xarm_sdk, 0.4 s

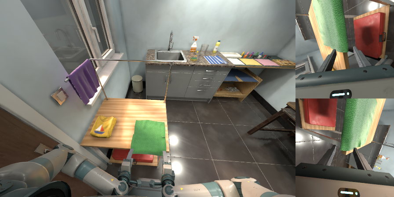R 343 -97 822, 79 0 -62, 62 0 79, 65. L 341 140 822, 79 0 -62, -62 1 -79, 65. Base. Head 4 45. Camera 134 6 1629, 70 5 -71, 7 -100 0
right.set_servo_cartesian([342.8, -96.9, 822.5, 128.2, -0.1, 89.7])
right.set_gripper_position(435)
left.set_servo_cartesian([341.3, 140.4, 821.8, -128.0, 0.3, -90.3])
left.set_gripper_position(434)
base.move(0.0, 0.0, 0.0)
head.move(4.1, 45.0)

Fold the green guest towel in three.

right.set_servo_cartesian([350.5, -97.6, 804.6, 128.3, -0.1, 90.0])
left.set_servo_cartesian([350.4, 141.1, 804.6, -127.9, 0.3, -90.2])
head.move(4.1, 45.1)
